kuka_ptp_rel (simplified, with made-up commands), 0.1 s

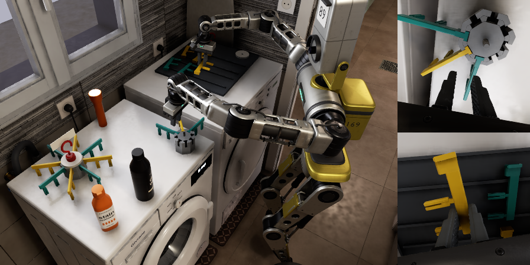R joints 113 58 -117 72 -78 84 -61, 511 -428 1028, 5 -1 -100, 95 -29 6, 16. L joints 102 7 -102 54 107 -78 17, 580 14 1031, 11 -15 -98, 48 87 -8, 24. Torso joints 430. Base. Camera 401 1005 1915, 6 -72 -69, -100 -9 0

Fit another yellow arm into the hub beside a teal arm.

R: PTP_REL {A1 0.85, A2 0.61, A3 1.27, A4 5.43, A5 -1.41, A6 -1.54, A7 -2.94}
R: GRIP(0.3)
L: PTP_REL {A1 -1.24, A2 0.19, A3 3.14, A4 -0.49, A5 3.12, A6 -0.72, A7 -0.57}
